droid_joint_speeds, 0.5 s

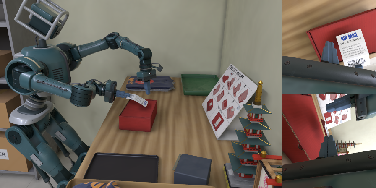R joints 81 14 -105 119 -2 -106 14, 484 -5 140, 98 -2 -18, 18 0 98, 0. L joints 110 12 -115 63 116 -74 15, 583 59 142, 9 -8 -99, -51 -86 2, 0. Torso joints 315. Base. Camera 785 -1233 617, -17 92 -35, 98 18 -1

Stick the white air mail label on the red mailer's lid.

[-0.11, -0.01, -0.11, -0.12, -0.12, 0.08, 0.08, 1.00, -0.10, -0.35, 0.01, -0.32, 0.04, 0.00, 0.05, 1.00, 0.002, 0.000, 0.000, 0.000]
